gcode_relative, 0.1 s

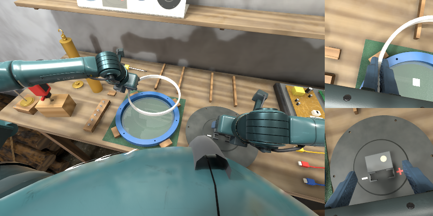R 376 -134 102, 49 0 -87, 0 -100 0, 80. L 495 256 79, 47 4 -88, -1 -100 -5, 6. Base. Head 14 53. Camera 101 18 516, 58 15 -80, 24 -97 0

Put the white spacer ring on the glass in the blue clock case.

T2 G91 G1 X-14.4 Y1.4 Z-1.1 A0.0 B0.0 C0.0 S0.0
